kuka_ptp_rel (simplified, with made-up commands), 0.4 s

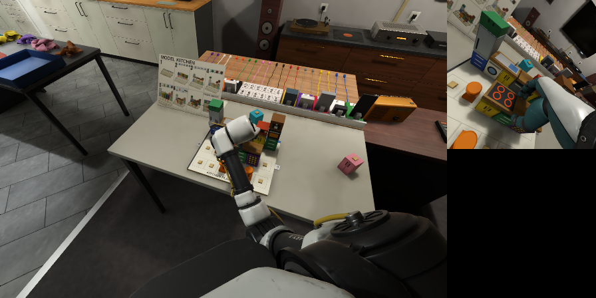R joints 15 1 101 -27 -85 39, 492 -317 119, 4 -5 -100, 71 -70 6, 42, tips 16 19 124, 23 75 125, 6 78 125, -10 43 56, -22 41 51. Torso joints 443. Base. Head -24 50. Camera 62 -34 695, 58 -26 -77, -41 -91 0

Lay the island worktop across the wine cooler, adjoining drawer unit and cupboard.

PTP_REL {A1 -2.87, A2 -1.99, A3 0.69, A4 -5.26, A5 5.86, A6 0.69}
GRIP(27.5)
